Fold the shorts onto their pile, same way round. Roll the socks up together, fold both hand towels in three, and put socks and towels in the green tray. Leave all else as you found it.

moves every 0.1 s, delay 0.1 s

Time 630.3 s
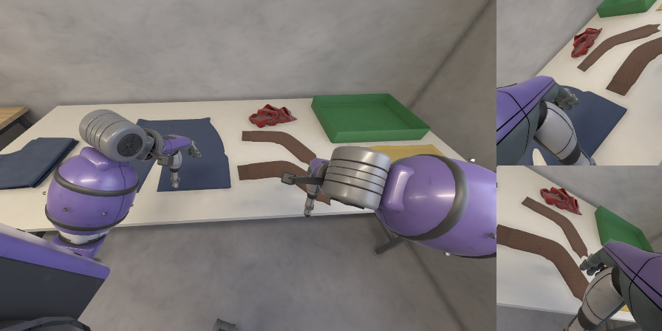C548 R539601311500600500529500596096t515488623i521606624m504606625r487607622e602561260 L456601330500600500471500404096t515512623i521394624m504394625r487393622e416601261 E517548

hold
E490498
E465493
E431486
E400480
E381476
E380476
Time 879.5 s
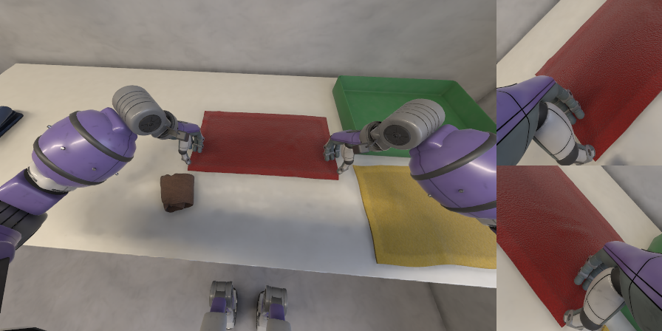C558 R564615319506598480474521594040t515519624i521574625m504575626r487575621e610572245 L458615327494598480470479407041t515481624i521425625m504426625r487425621e398577264 E505558

hold
hold
hold
R498497502501499500500t500497500i500503500m500503500r500503500 L500498499501503499500t500502500i500498500m500497500r500497500
R495494504501498500500 L501495498502506499500
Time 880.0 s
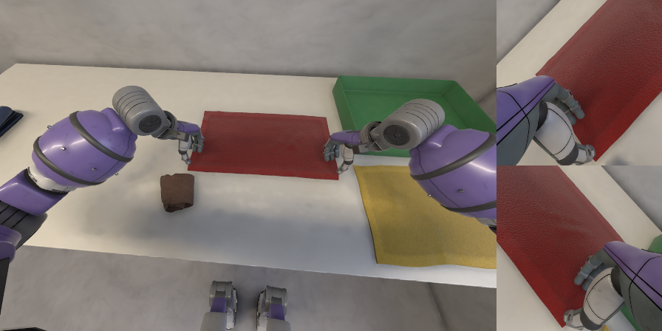C558 R563615320506598480474520594041t515519624i521575625m504575626r487575621e610572245 L458615327494598480468480407041t515482624i521425625m504425625r487424621e398577264 E505558

R490491506502497500500 L501492497503510499500
R487489508502496501500 L502490496504513498500
R484487510503495501500 L502489496504515498500
R482488512503494501500 L502490496504516498500
R480491513503493501500 L503492495503516498500
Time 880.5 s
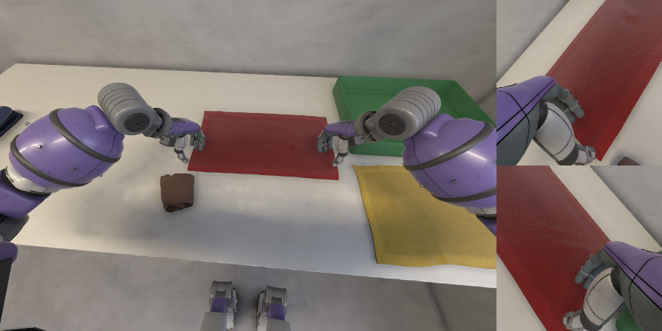C558 R556609324506599485466516593046t515516624i521577625m504577626r487577621e607573251 L459610325493599489447487416045t515483624i521423625m504423625r487422621e394573262 E505558

R478495513502493501500 L503495495502516498500
R476498514502493501500 L503497495502517497500
R474499516503492501500 L503498496502517497500
R473500516503492501500 L504499495502516498500
R471500517502491502500 L504499495502517498500
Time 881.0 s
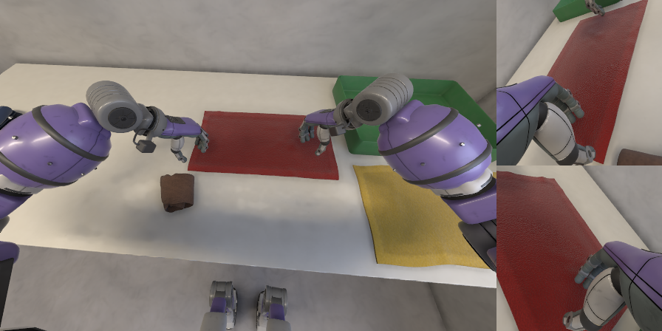C558 R545608331506599490454512588046t515516624i521577625m504577626r487577621e601576259 L460608323494600494426492434045t515483624i521423625m504423625r487422621e391570260 E505558

R470500518502491502500 L504499495501517498500
R468500518502491501500 L503499495501517498500
R466500519502490501500 L504499494501517498500
R464500520503490502500 L504500494501517498500
R464500521502490502500 L505500494500516498500
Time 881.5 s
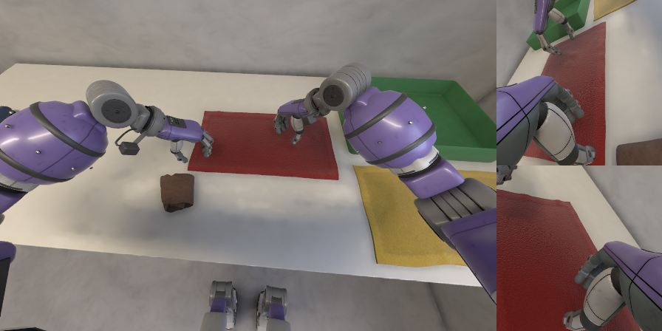C558 R528608341505600494439508579046t515516624i521577625m504577626r487577621e588577270 L462608320496600499408496460045t515483624i521423625m504423625r487422621e391569260 E505558

R462500521502489502500 L505500494500517498500
R460499523502488502500 L505500494500517498500
R458500523502488502500 L505500494500517499500
R457500524502488501500 L505499494500517499500
R456500525502488501500 L505499494500517499500
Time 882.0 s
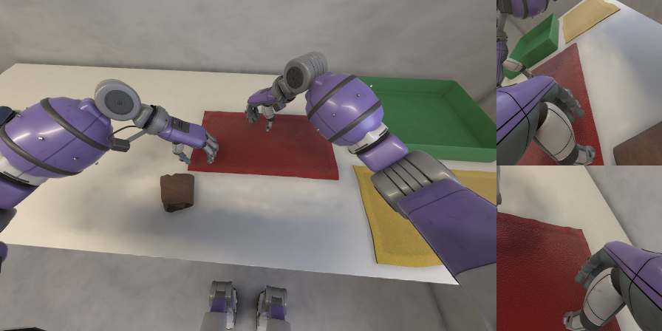C558 R507608353503600497424504565046t515516624i521577625m504577626r487577621e571575282 L465608317499600500400499490045t515483624i521423625m504423625r487422621e393570263 E505558

R457499525502488502500 L505500494500516499500
R459500522502489502500 L505501495500515500500
R467500518501491501500 L504500496500512500500
R475500514501493501500e469477511 L503500497500509500500
R487500508e485485506 L502500498
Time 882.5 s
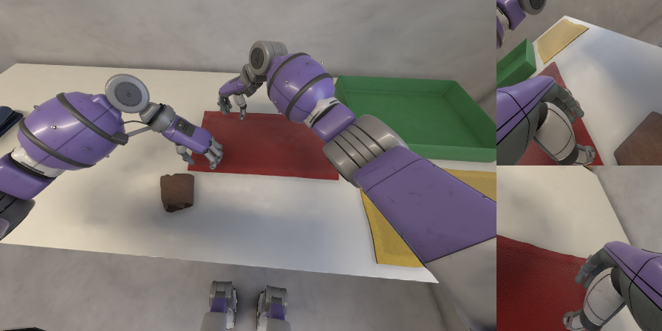C558 R485608365500600499412501547046t515516624i521577625m504577626r487577621e545562293 L468608314500600500402500518045t515483624i521423625m504423625r487422621e397571268 E505558

Re497496502 L501500499
hold
R501500500500500500500
hold
hold
B501500501
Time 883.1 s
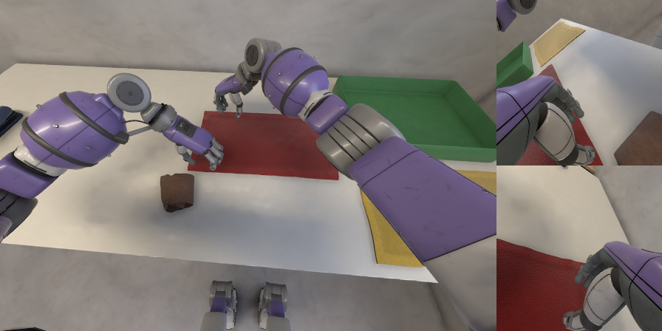C558 R484608366500600500412500547046t515516624i521577625m504577626r487577621e544561294 L468608314500600500402500519045t515483624i521423625m504423625r487422621e397572268 E505558

B507497510
B518491527
B529486546
B536483557
B537483558
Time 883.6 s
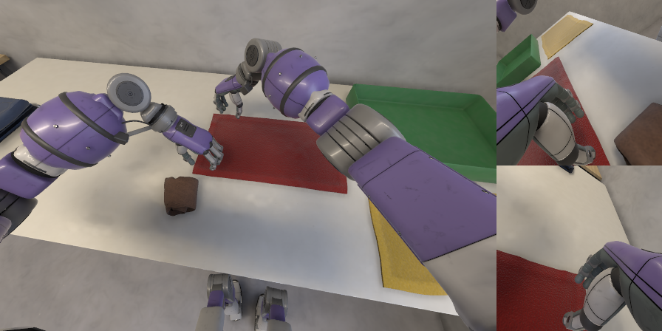C558 R484608366500600500412500547046t515516624i521577625m504577626r487577621e544561291 L468608314500600500402500519045t515483624i521423625m504423625r487422621e397571269 E505558

B533485552
B524489539
B511495518
hold
hold
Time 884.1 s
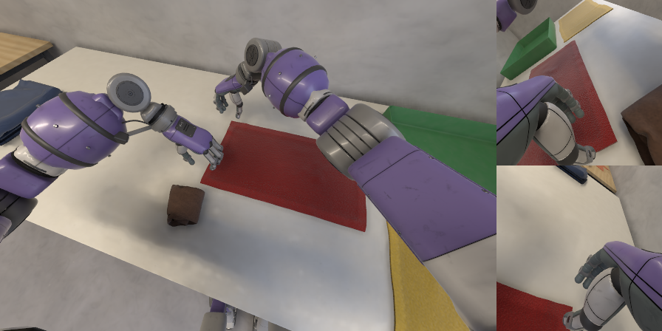C558 R484608366500600499412501547046t515516624i521577625m504577626r487577621e543561293 L468608314500600500402500519045t515483624i521423625m504423625r487422621e397571267 E505558

hold
hold
hold
hold
hold
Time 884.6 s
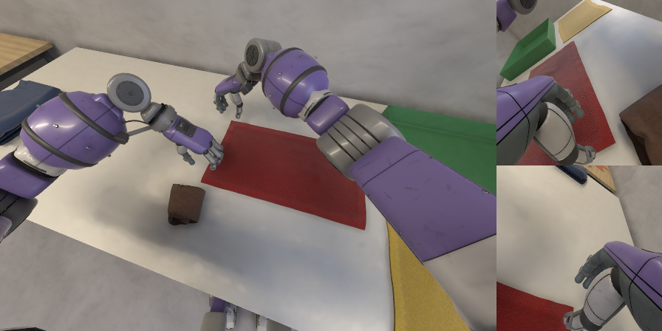C558 R484608366500600500412500547046t515516624i521577625m504577626r487577621e544561294 L468608314500600500402500519045t515483624i521423625m504423625r487422621e397572268 E505558

R500504500 L500504500
R500510500499499499500 L499510500500501499500
R499517500499499498500e493496501 L499517500499501498500
R499521500499498497500e491493502 L498521501499502497500
R500523500499498497500e487494501 L498524501500502496500
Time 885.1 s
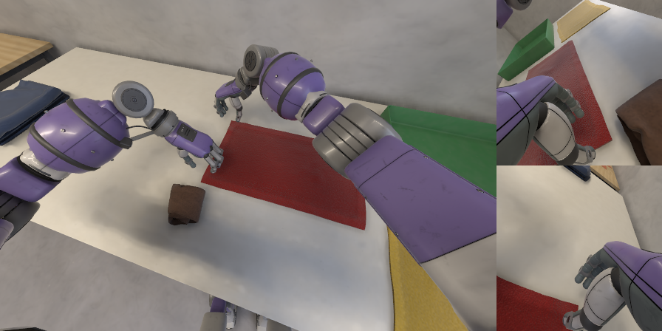C558 R484613366502600499411503546046t515516624i521577625m504577626r487577621e542560294 L468613314502600499402502520045t515483624i521423625m504423625r487422621e397573267 E505558

R500522500499499497500e482495501 L499523500500501497500
R499518500499499498500e481493500 L499519500499501498500
R499513500e484495501 L499512500500501498500
R500506501500499499500e491497500 L499506500
Re497499500
